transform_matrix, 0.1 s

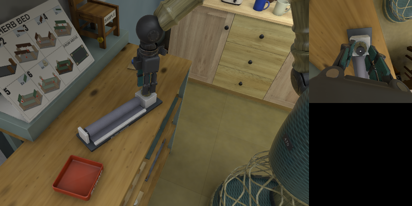R 705 -193 100, -1 0 -100, -43 90 1, 39. Camera 710 479 686, -4 -70 -71, -100 -1 8
matrix: -0.905 -0.426 -0.006 0.705 -0.426 0.905 0.003 -0.193 0.004 0.005 -1.000 0.100; gripper: 0.039

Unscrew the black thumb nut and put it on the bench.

matrix: -0.905 -0.426 -0.004 0.704 -0.426 0.905 0.004 -0.192 0.001 0.005 -1.000 0.093
